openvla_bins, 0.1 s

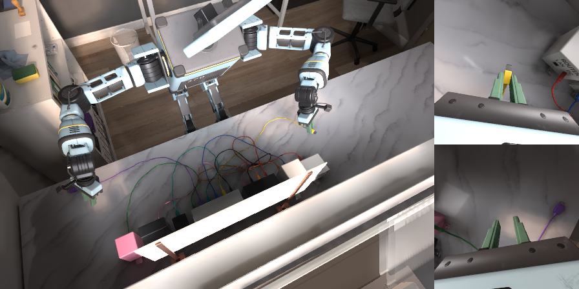R -510 224 1007, -20 75 63, -86 -44 26, 28. L 442 -74 1191, 35 66 67, -58 71 -40, 14. Base. Camera 1069, 0 -50 -87

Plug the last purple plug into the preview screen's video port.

115 122 132 126 139 148 66 120 138 122 129 140 148 1 128 128 128
